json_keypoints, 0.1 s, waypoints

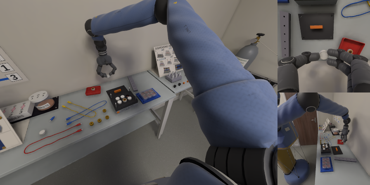R 911 -86 132, 1 0 -100, -3 100 0, 19, tips 0 -22 159, 15 19 160, -15 19 160. Base. Camera 135 -35 591, 69 -30 -66, -39 -92 0
{"arm": {"points": [910.7, -85.4, 251.6, 911.9, -104.9, 131.6, 910.6, -66.2, 131.6], "thumb": [0.0, -22.3, 159.0], "index": [15.2, 18.5, 160.4], "middle": [-15.2, 19.4, 160.5]}, "base": [0.0, 0.0, 0.000]}

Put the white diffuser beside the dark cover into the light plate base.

{"arm": {"points": [843.8, -116.6, 259.1, 843.6, -128.1, 139.1, 843.7, -104.2, 139.2], "thumb": [0.0, -18.3, 156.9], "index": [15.2, 14.5, 158.4], "middle": [-15.2, 15.0, 158.7]}, "base": [-0.1, 0.1, 0.001]}
